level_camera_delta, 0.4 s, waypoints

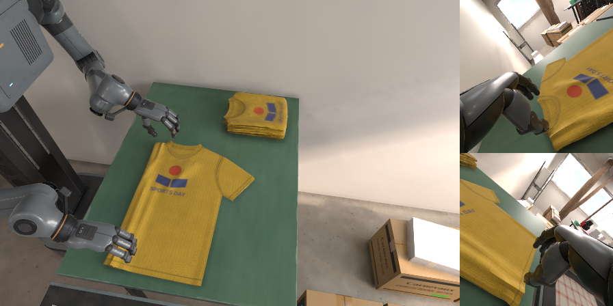R -279 763 296, 22 98 -3, 97 -22 -13, 57, tips 17 10 123, 27 83 124, 6 83 124, -16 84 121. L -217 761 702, 21 98 -4, -97 21 12, 57, tips 17 -10 123, 27 -83 125, 6 -83 124, -16 -83 121. Base. Camera 858, 1 78 63, 100 -2 0

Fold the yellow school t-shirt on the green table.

R635499483503500525499t500500500i500500500m500500500r500500500 L638499479503501524499t500500500i500500500m500500500r500500500
